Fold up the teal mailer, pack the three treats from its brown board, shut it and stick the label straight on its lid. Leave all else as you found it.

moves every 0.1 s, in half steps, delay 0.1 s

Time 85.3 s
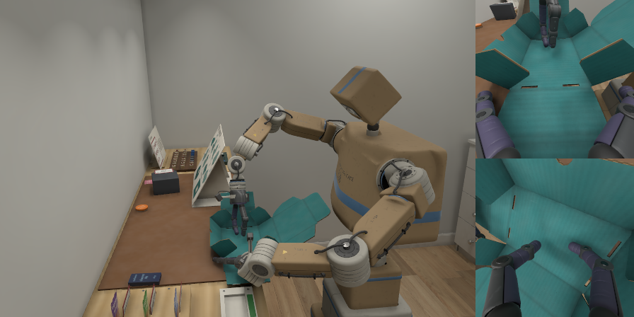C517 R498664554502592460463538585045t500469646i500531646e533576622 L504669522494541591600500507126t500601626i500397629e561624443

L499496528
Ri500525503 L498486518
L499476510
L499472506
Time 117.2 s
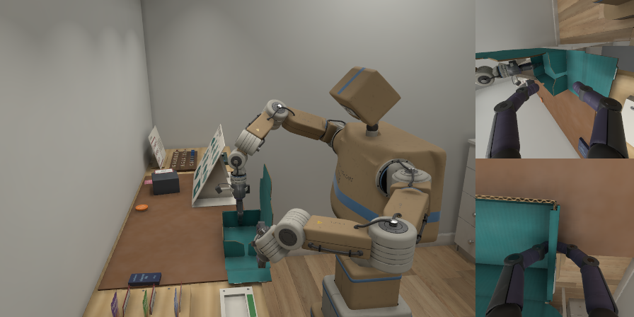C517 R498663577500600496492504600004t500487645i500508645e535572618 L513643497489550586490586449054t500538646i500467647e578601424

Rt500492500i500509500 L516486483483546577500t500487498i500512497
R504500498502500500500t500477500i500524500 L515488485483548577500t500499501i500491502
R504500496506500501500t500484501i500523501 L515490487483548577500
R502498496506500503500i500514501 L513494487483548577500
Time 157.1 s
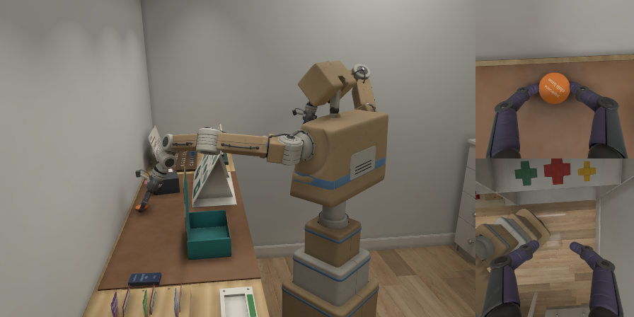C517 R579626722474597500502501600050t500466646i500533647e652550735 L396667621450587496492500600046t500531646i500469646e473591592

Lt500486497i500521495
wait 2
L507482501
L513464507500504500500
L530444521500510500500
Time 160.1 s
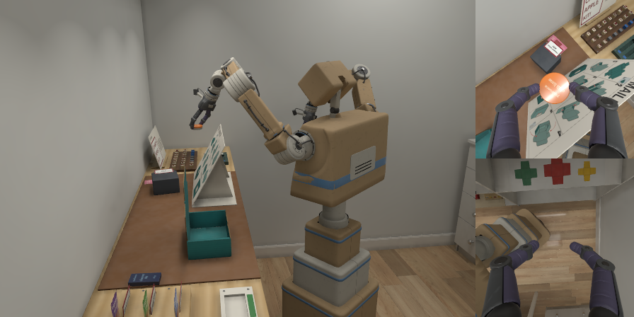C517 R579626722474597500502501600050t500466646i500533647e650550735 L454590662454585526550500587045t500531646i500469646e503540591

B482514543
B478518555
B475519561
B474519562
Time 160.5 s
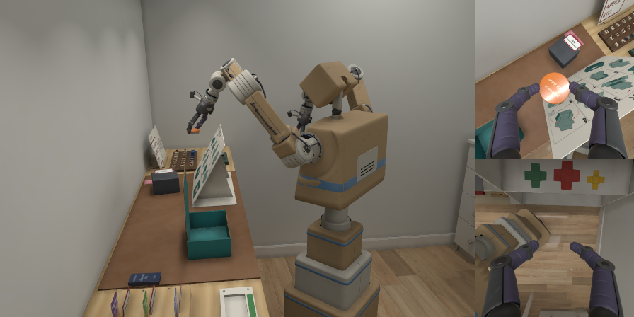C517 R570625710474597497491501600050t500466646i500533647e640550732 L452590637451585521540500592045t500531646i500469646e508540573

B476518557
B482514544
B489509528
B496505513
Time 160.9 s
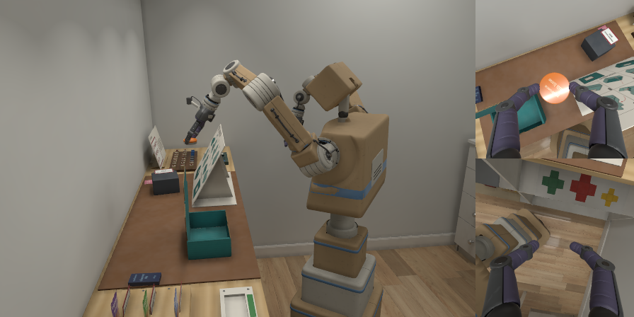C517 R558625690475597493473500596050t500466646i500533647e622550724 L455590597448585513523500597045t500531646i500469646e521540544

B498507514
B497515528
B495523544
B493529555
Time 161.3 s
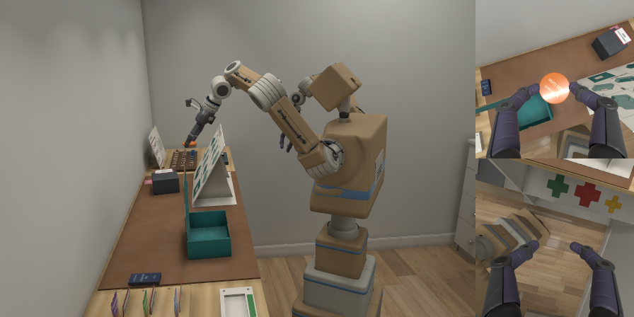C517 R551626684476596490467501594050t500466646i500533647e610550719 L455590584447585508516501599045t500531646i500469646e525540531

B492532561
B492532562
B494528553
B495522542
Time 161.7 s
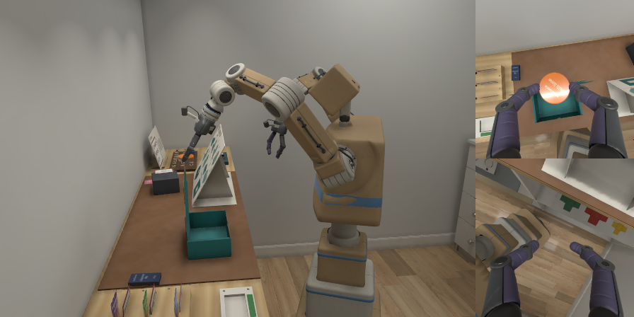C517 R535625657478597487450501587050t500466646i500533647e587550704 L458591542447585499499500600045t500531646i500469646e536540504

B497512524
L504496507 B500506512
B502509517
B504518532
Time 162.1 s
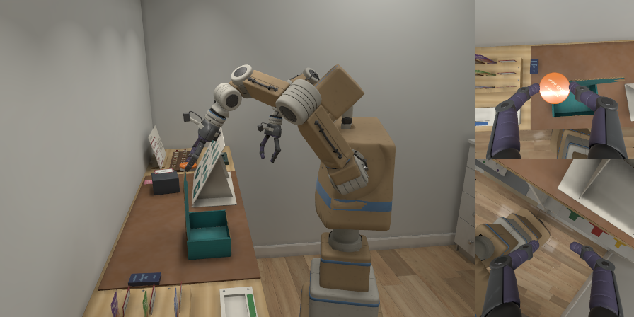C517 R530625648479597485445501583050t500466646i500533647e582550701 L461590528447585496492500600045t500531646i500469646e540540498

B505526548
B506532559
B507535563
B507534561
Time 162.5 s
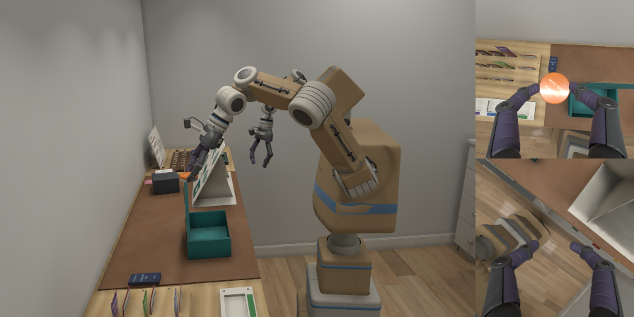C517 R518626628481597482434501575050t500466646i500533647e562550686 L465591500448585489479500598045t500531646i500469646e548541481

B506528552
B504520537
B502510519
hold
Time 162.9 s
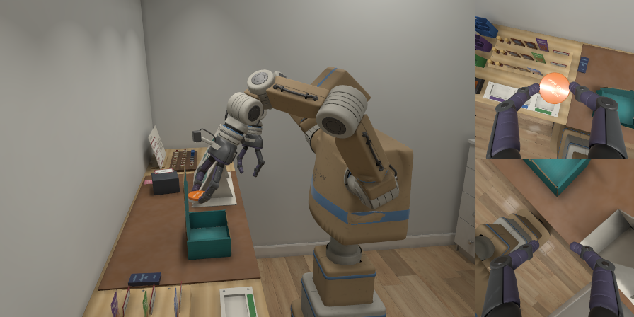C517 R507625602484597480423500564050t500466646i500533647e541550667 L476591466450585481464500593045t500531646i500469646e561540461

hold
hold
hold
hold
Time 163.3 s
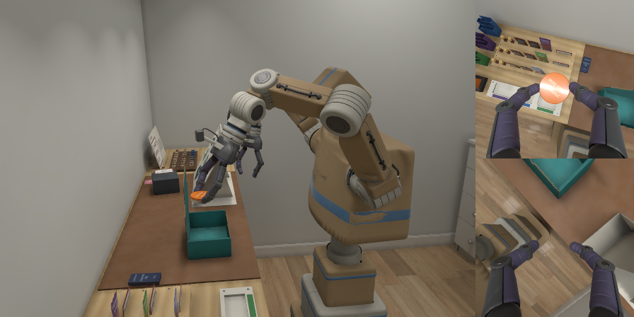C517 R507626603484597479423501564050t500466646i500533647e541550667 L476590468451585480463500593045t500531646i500469646e561540462

hold
hold
L502514524498510496500
L500532546499520492500
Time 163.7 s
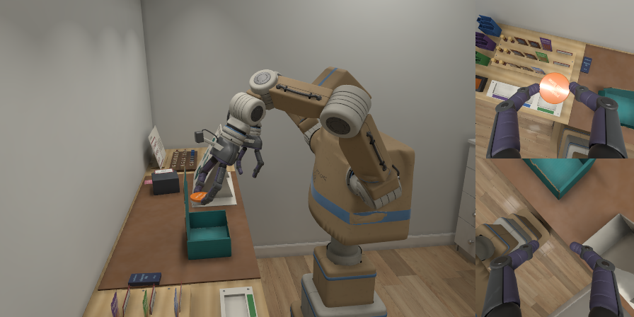C517 R507626602484597480423501564050t500466646i500533647e541550667 L476591468451585481464500593045t500531646i500469646e560541462

L498546562499526490500
L497554574497532490500
L496560582497534490500
L496560584499536490500
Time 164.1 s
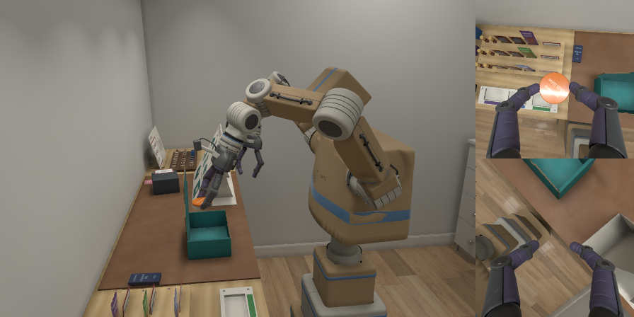C517 R507626602484597480423501564050t500466646i500533647e541550667 L475600480454588488481504598045t500531646i500469646e556542463

L496562584501538490500
L496562584501538490500
L496562582501540492500
L496564582501542492500
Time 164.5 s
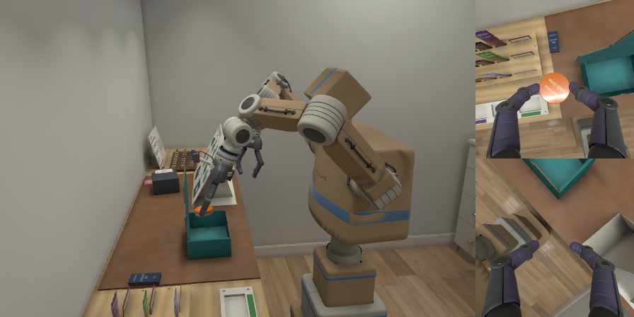C517 R507626602484597480423501564050t500466646i500533647e541550667 L474614498459591499509506599045t500531646i500469646e548547467

L494562578501544494500
L492562580503546494500
L492560578504548496500
L491560575504550498500
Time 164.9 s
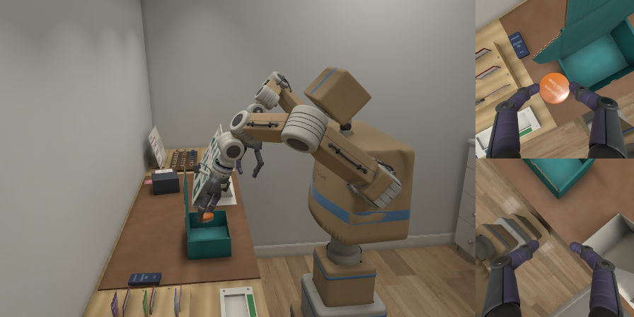C517 R507626602484597480423501564050t500466646i500533647e541550667 L473629517466593511541504591045t500531646i500469646e539553473

L491556569504550500500
L492550564506548501500
L490546557508546501500
L491536547508538503500
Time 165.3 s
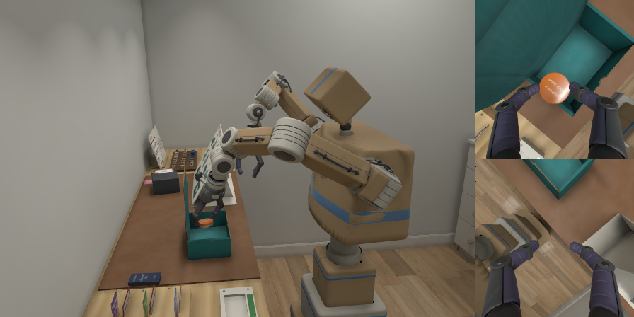C517 R507626602484597480423501564050t500466646i500533647e541550667 L470643535475593527574501567045t500531646i500469646e530564481

L497520528504524504500
L501504508502508502500
hold
hold
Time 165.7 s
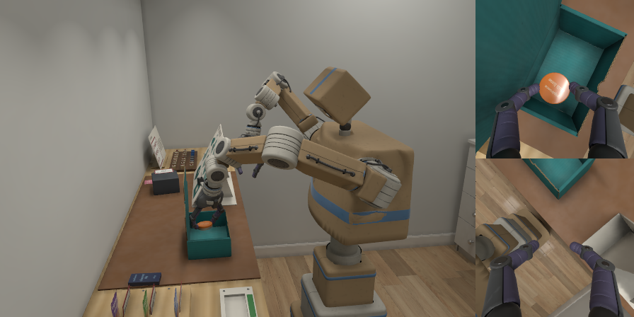C517 R507626603484597480423501564050t500466646i500533647e541550667 L469647540478592532583500555045t500531646i500469646e528567483

hold
hold
L502498496
L503498492
hold
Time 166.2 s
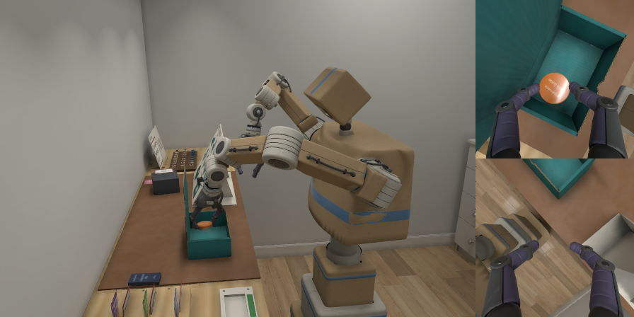C517 R507626603484597479423501564050t500466646i500533647e541550667 L469647540478592533583500556045t500531646i500469646e528567482

hold
hold
L504520498
L504542498
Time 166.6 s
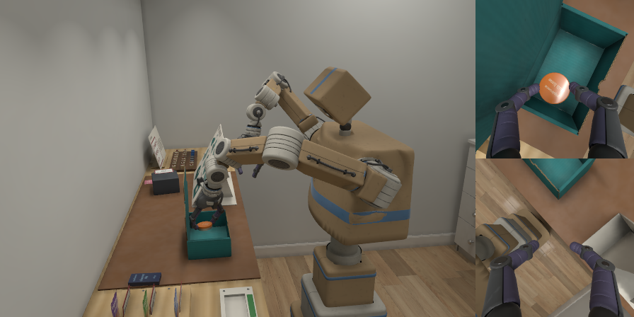C517 R507626602484597479423501564050t500466646i500533647e541550667 L469648539478592533583500556045t500531646i500469646e528568482

L502550498
L504548498
L504548498
L504542498
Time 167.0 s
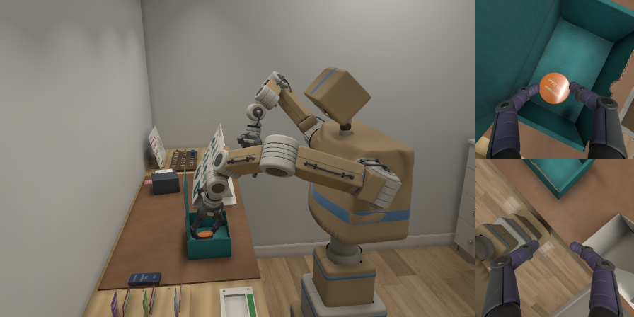C517 R507626602484597480423501564050t500466646i500533647e541550667 L470658539478592533583500556045t500531646i500469646e526573482

L502534498
L502522498
L502510498
hold
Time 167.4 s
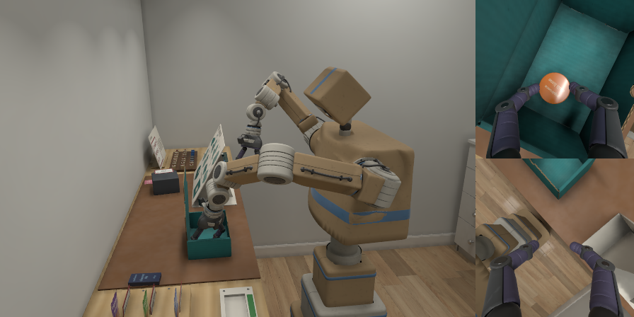C517 R507626602484597480423501564050t500466646i500533647e541550667 L470666539478592533583500556045t500531646i500469646e524578482

hold
L502496498t500493498i500510498
Lt500501500i500501500
L502492498t500502500i500498500
L504486500t500504500i500496500
